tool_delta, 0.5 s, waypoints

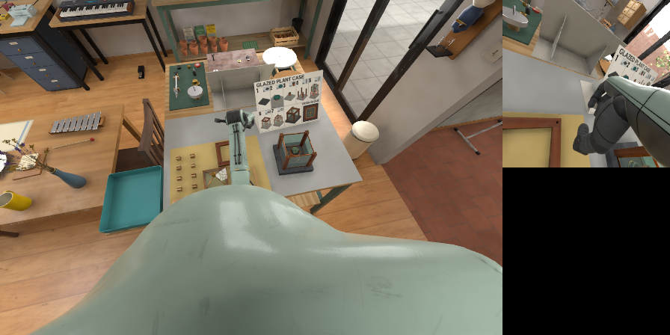R -42 793 649, 1 100 2, 32 -2 95, 26, tips 22 26 128, 22 89 131, 8 52 90, -13 49 80. Camera 934, 0 89 46, 100 0 0

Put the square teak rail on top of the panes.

R593472580502501440499t500500501i500498500m500500500r500500499
